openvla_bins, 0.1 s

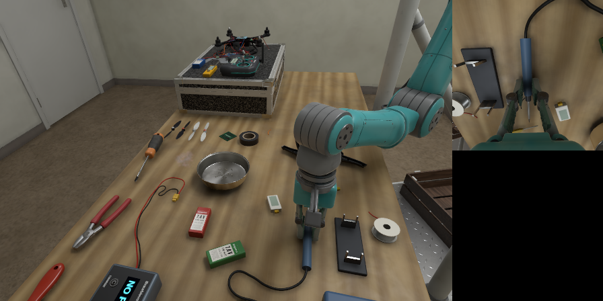R 168 165 572, 5 86 51, -97 -9 24, 16. Camera 488, -7 -82 -56

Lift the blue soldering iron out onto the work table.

128 128 128 128 128 128 148
